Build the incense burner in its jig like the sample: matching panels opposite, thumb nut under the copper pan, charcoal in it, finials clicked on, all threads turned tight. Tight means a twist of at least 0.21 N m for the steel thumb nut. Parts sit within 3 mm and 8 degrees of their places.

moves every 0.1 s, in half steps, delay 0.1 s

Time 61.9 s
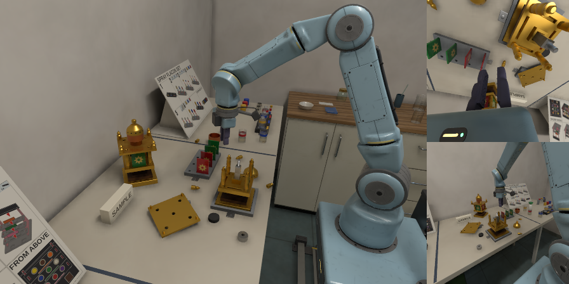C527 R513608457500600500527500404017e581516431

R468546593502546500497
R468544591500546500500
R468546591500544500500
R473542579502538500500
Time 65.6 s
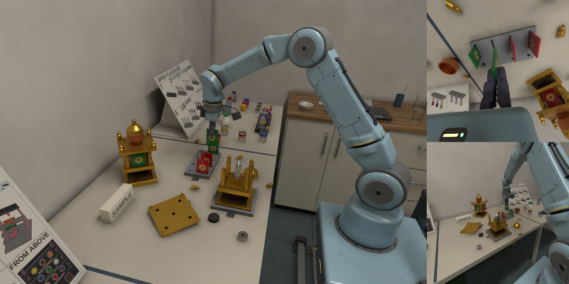C527 R503613485499600500473500404003e566529446

R516396468
R515398466
R517402462500500500500
R522422453
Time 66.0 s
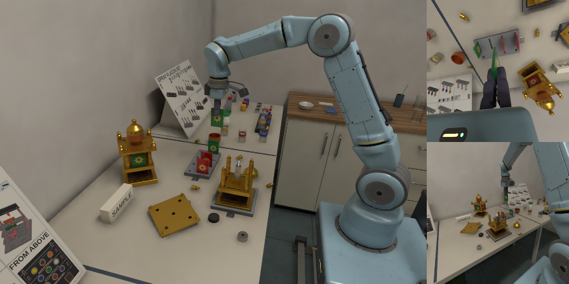C527 R507590477500600501473501404003e574521437

R530444439
R538470424
R544488409
R547498403
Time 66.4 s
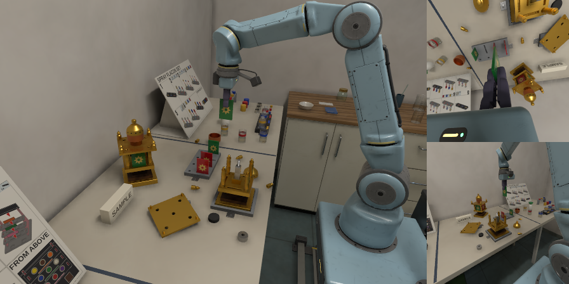C527 R515580463500600501473500404003e584514428

R546506407
R538524422
R528546441
R516572468
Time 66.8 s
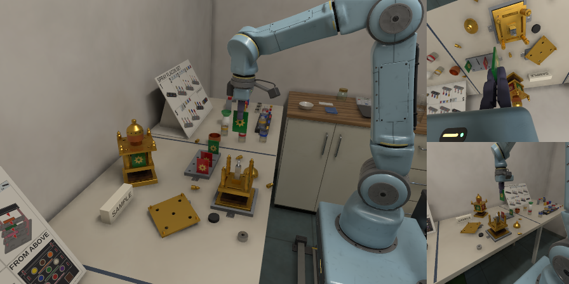C527 R524583445500600501473501404003e596509417

R508592487
R503604496
R500602500
R500586500
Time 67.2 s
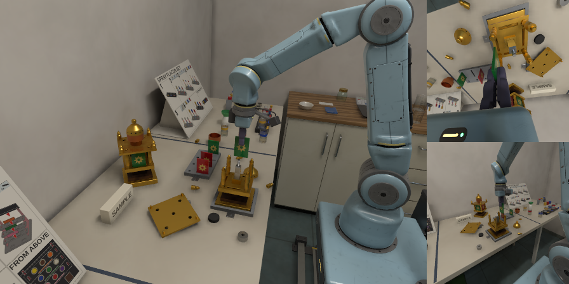C527 R526604442500600500473500404003e593510418

R500566502
R502540500
R500520500
R500508500
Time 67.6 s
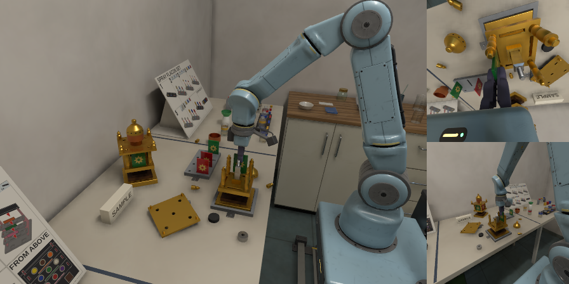C527 R526616442500600500473500404003e585512422

hold
hold
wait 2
R500502502
R500506502
